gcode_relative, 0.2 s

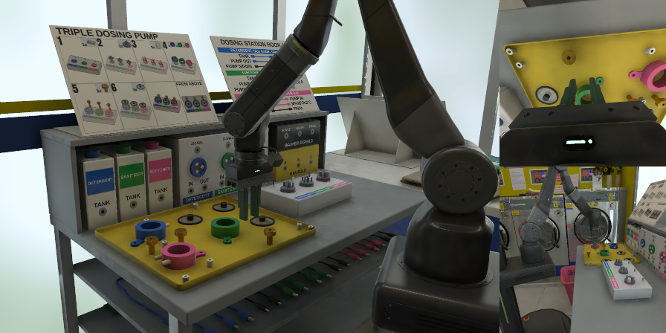R 481 -30 75, -1 0 -100, 36 93 -1, 25. Base. Camera 93 826 418, 40 -88 -24, -91 -42 1

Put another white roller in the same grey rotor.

G91 G1 X4.3 Y46.5 Z-4.8
